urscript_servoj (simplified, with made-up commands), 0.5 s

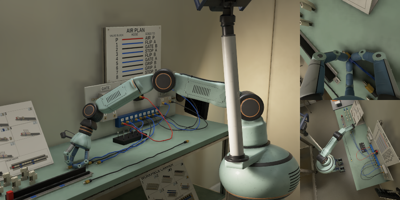R joints -36 62 54 32 44 104, 518 530 7, -1 53 -85, 1 -85 -53, 11, tips 0 -14 131, 12 5 132, -12 5 133. Torso joints 275. Base. Camera -790 1548 659, 63 -74 -21, -76 -65 1
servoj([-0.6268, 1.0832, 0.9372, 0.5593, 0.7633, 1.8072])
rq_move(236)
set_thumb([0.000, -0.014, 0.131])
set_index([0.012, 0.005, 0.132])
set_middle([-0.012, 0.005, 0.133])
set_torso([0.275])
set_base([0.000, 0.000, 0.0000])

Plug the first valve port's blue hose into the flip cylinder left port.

servoj([-0.6187, 1.0094, 0.9898, 0.5531, 0.7853, 1.8129])
rq_move(255)
set_thumb([0.000, -0.012, 0.131])
set_index([0.003, 0.003, 0.126])
set_middle([-0.003, 0.002, 0.127])
set_base([0.000, 0.000, 0.0004])
